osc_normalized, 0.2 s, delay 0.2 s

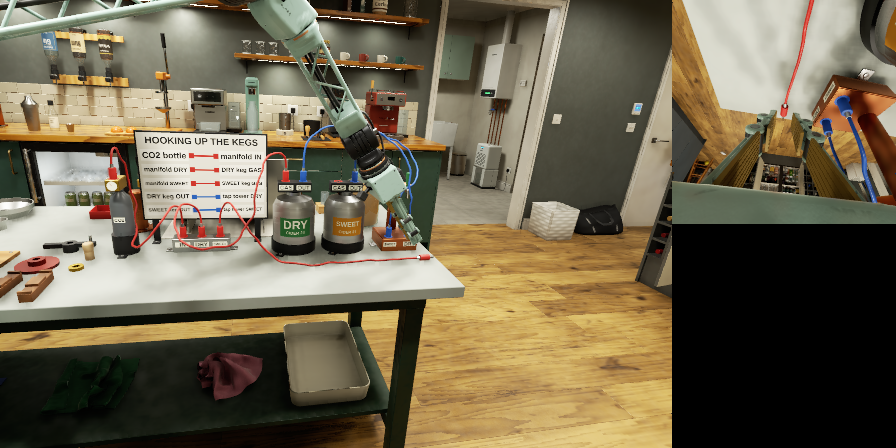R 1055 466 93, 56 5 -83, -7 100 1, 30. Camera 613 -580 497, 18 93 -33, 98 -18 5

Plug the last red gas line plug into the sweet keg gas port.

[0.000, 0.001, 0.000, 0.000, 0.000, 0.000, 0.65]
